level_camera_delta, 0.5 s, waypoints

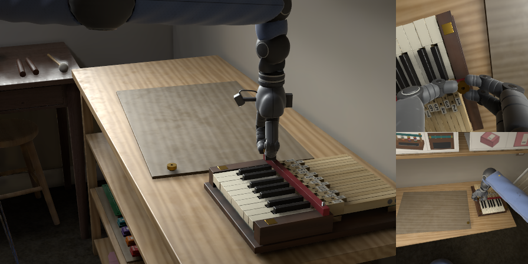R 163 638 1445, -1 100 0, 1 0 100, 10, tips 0 -19 158, 15 14 159, -15 14 159. Base. Camera 714, 0 37 93, 100 1 0

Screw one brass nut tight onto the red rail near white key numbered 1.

R497500501499607500490t500510495i500494497m500495497 B500500500
